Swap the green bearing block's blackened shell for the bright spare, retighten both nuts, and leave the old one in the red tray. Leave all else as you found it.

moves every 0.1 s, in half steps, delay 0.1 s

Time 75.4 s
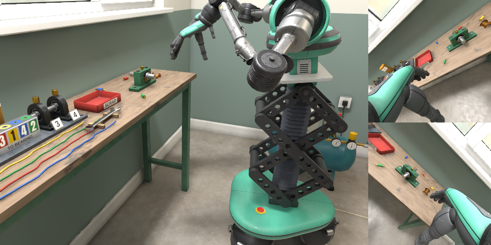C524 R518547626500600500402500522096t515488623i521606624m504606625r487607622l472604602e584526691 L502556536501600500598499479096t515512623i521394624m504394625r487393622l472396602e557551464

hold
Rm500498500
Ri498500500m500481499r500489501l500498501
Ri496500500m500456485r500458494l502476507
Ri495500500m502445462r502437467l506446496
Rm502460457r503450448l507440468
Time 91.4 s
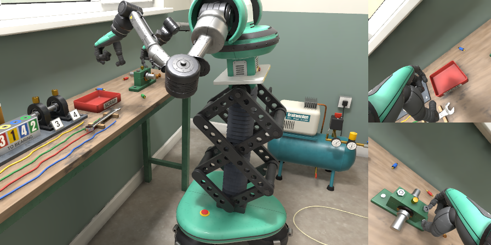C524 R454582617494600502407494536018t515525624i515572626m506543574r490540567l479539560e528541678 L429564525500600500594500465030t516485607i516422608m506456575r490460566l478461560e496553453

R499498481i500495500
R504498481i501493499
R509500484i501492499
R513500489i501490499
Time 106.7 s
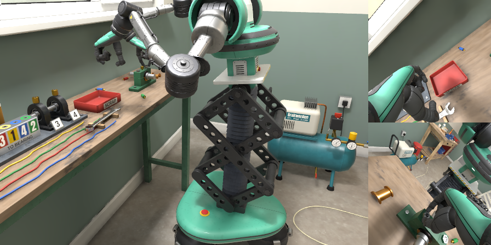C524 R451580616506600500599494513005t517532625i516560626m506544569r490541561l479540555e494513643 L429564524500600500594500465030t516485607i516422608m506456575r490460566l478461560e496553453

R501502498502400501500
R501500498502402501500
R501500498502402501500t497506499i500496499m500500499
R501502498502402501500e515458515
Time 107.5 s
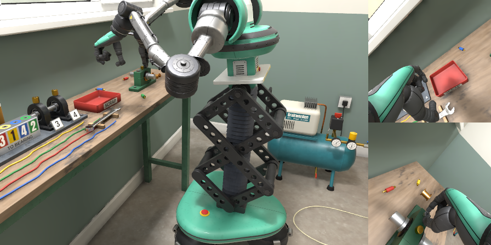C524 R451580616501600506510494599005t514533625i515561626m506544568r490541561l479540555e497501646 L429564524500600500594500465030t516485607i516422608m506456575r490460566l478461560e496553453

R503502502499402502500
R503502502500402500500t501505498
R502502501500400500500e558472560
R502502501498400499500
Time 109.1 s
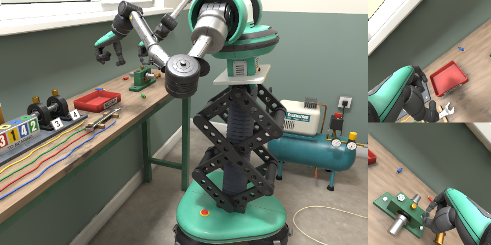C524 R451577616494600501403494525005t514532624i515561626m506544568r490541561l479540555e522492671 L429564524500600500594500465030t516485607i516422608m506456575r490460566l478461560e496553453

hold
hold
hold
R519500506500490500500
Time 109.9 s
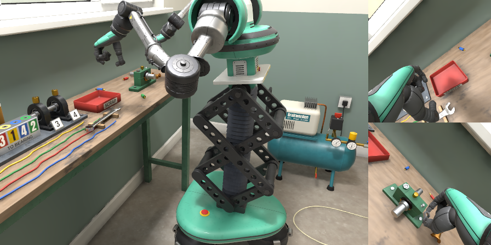C524 R461577618494600501400494507005t515532624i515561626m506544568r490541561l479540555e532496679 L429564524500600500594500465030t516485607i516422608m506456575r490460566l478461560e496553453

R565566516498478499500e578594537
R547586510500490500500e547582519
R531588506e526574507
R519570504
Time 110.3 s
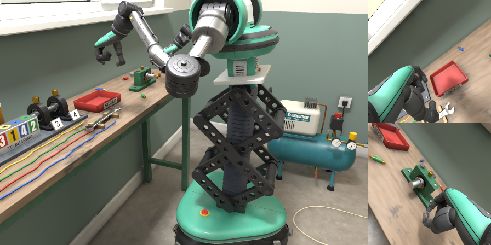C524 R474592622494600500401494492005t516532624i515561626m506544568r490541561l479540555e549515688 L429564524500600500594500465030t516485607i516422608m506456575r490460566l478461560e496553453

R510550503
R504530500
R500518500e498514499
Re501512498
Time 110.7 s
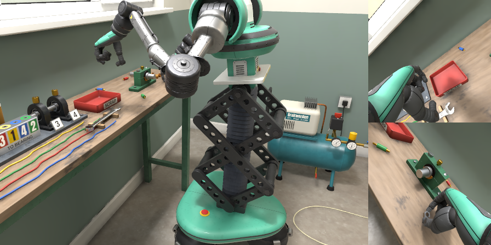C524 R476602622494600500400494493005t516532624i515561626m506544568r490541561l479540555e550522689 L429564524500600500594500465030t516485607i516422608m506456575r490460566l478461560e496553453

hold
hold
Rt500504499i501497499
Rt500501500i500499500
Rt500499500i500501500
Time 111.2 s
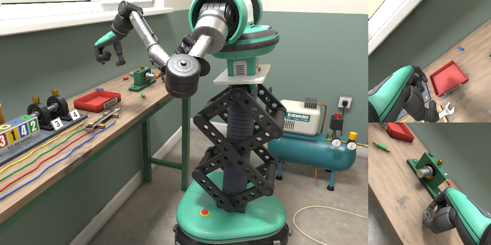C524 R476602622494600500400494493005t515532624i516561626m506544568r490541561l479540555e550524689 L429564524500600500594500465030t516485607i516422608m506456575r490460566l478461560e496553453

Rt500498500
Rt500497500i500502500
Rt500497500i499502500
Rt500493500i499507499m500500501r500500501l500500501
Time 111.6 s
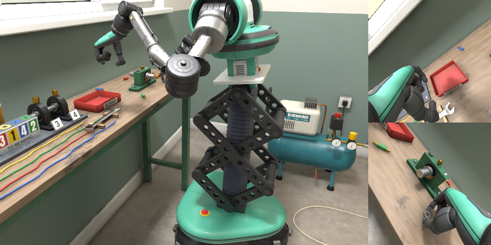C524 R476602622494600500400494493007t515531624i516562626m506544568r490541561l479540555e550524689 L429564524500600500594500465030t516485607i516422608m506456575r490460566l478461560e496553453

Rt500490500m500500502r500500502l500500502
Rt499489501m500500505l500499503
Rt499490501i500502500m500499503r500500502
Rt499491501m500500502r500500502
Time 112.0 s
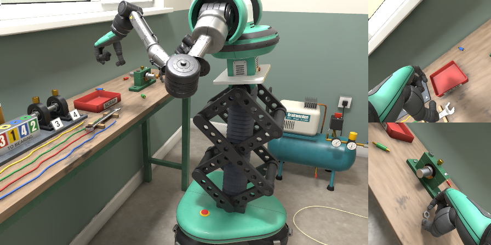C524 R476602622493600500400493493015t515526623i515569625m507543570r491541563l479540557e550524689 L429564524500600500594500465030t516485607i516422608m506456575r490460566l478461560e496553453

Rm500500502l500500501
R502500501r499500502
R502498501t500494501l500500501
R502492501
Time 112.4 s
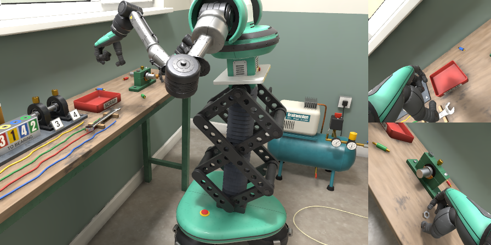C524 R476602622494600500400494493020t515521624i515570625m507543573r490541565l479539559e550524689 L429564524500600500594500465030t516485607i516422608m506456575r490460566l478461560e496553453

R501480498t500498501
R500462500t500504500
R500438500t500507500
R497422501
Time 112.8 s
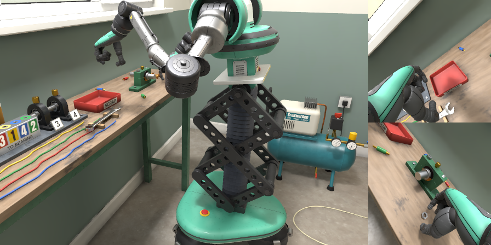C524 R476598622494600500400494493023t515518625i515570625m507543574r490541566l478539560e552522689 L429564524500600500594500465030t516485607i516422608m506456575r490460566l478461560e496553453

R496444500
R497480501
hold
R500500500498500499500
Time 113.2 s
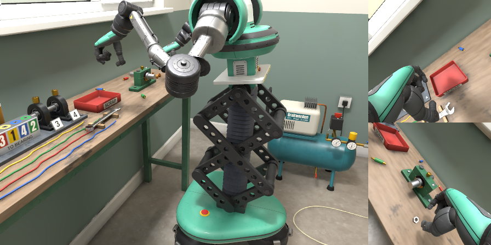C524 R475587622493600500400493493018t515524625i515570625m507543574r490541566l478539560e554518689 L429564524500600500594500465030t516485607i516422608m506456575r490460566l478461560e496553453

R500500500
hold
hold
hold
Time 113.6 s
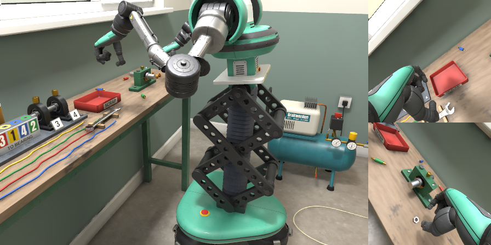C524 R475587622494600499400494493018t515524625i515570625m507543574r490541566l478539560e555518689 L429564524500600500594500465030t516485607i516422608m506456575r490460566l478461560e496553453

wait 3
R466490472501516498500
R429478442501532498500e354482466
R410472424502540501500e327478440
R410472424502540501500e347482426
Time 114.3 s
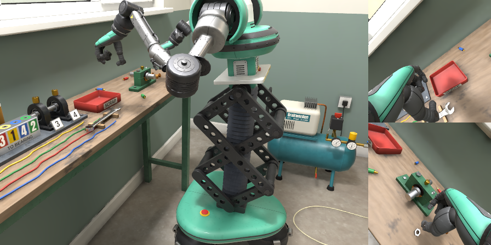C524 R466584615495600500400495507018t515524625i515570625m507543574r490541566l478539560e540517686 L430564525500600500594500465030t516485607i516422608m506456575r490460566l478461560e496553453

R413470426502540501500
R421472433502538501500
R447488452499522502500
R478512483i499510502
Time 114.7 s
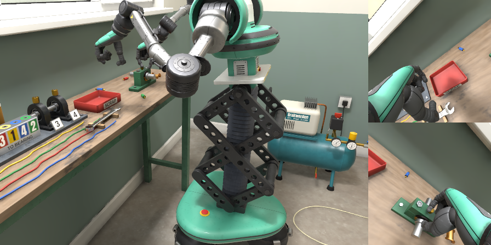C524 R449578601495600502406494535016t515524625i515566625m507543574r490541566l478539560e511514669 L430563525500600500594500465030t516485607i516422608m506456575r490460566l478461560e496552453

R497516501i500502501
R503512504
Ri500499500
hold
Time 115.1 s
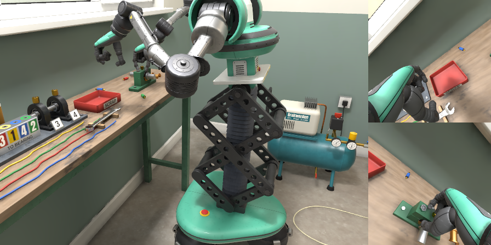C524 R448581600495600502407494536018t515524625i515570626m507543574r490541566l478539560e508516666 L429564525500600500594500465030t516485607i516422608m506456575r490460566l478461560e496553453

hold
R500500500
hold
R502502501
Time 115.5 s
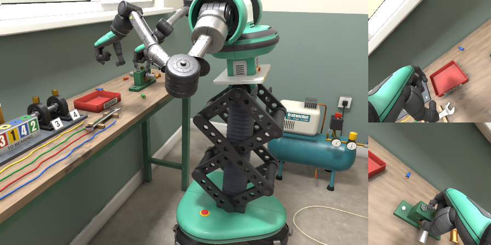C524 R448582600495600502407494535017t515524625i515570626m507543574r490541566l478539560e508516666 L429564524500600500594500465030t516485607i516422608m506456575r490460566l478461560e496553453

R500504500
Ri500499500
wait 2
R502506501
hold
R502508501
hold
Ri500500499
hold
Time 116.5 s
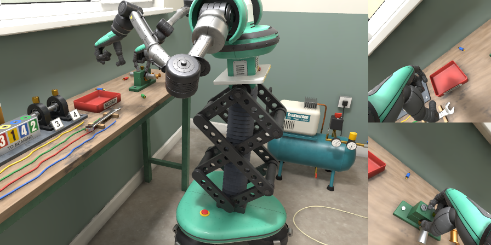C524 R448582600494600503407493535017t515524625i515569626m507543574r490541566l478539560e508516666 L430564524500600500594500465030t516485607i516422608m506456575r490460566l478461560e496553453

R500504500
R501486498
R501470498
R494472499i500500501
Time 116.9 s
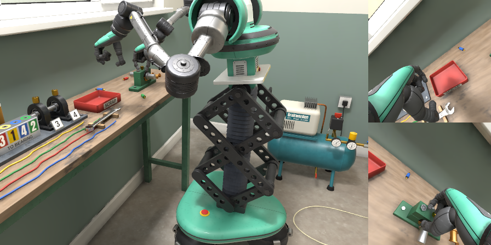C524 R448580600494600502407494535017t515524625i515569625m507543574r490541566l478539560e508515666 L429564524500600500594500465030t516485607i516422608m506456575r490460566l478461560e496553453

R490492497
R492514498
R499528497
R501522489
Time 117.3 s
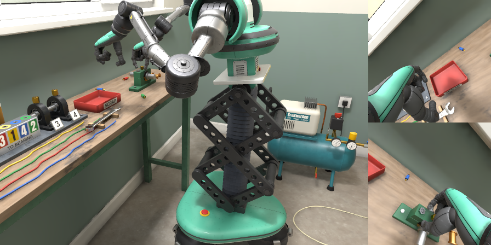C524 R446580599495600502407494536017t515524625i515570626m507543574r490541566l478539560e508515665 L429564524500600500594500465030t516485607i516422608m506456575r490460566l478461560e496553453

R502510480
R500502479
R497502480
R499502481i501496500
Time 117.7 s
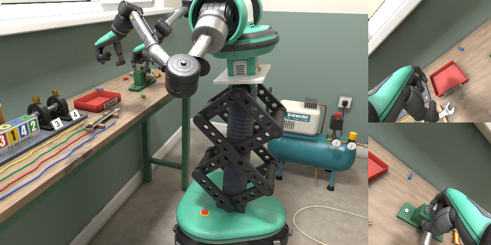C524 R446582596495600503407494536019t515524625i514573626m507543574r490541566l478539560e506516663 L429564525500600500594500465030t516485607i516422608m506456575r490460566l478461560e496552453

R504502481i501495499
R509502484i501494499
R513502489i501494499
R519502495i501493499
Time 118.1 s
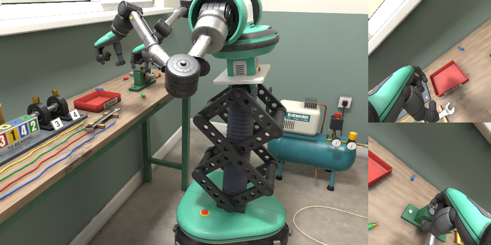C524 R446582593494600503407494536019t515524625i515573626m507543574r490541566l478539560e504516661 L429564524500600500594500465030t516485607i516422608m506456575r490460566l478461560e496553453

R522502498i501491499
R529502502i500488498
R531502510i500488498
R523502529i499492498
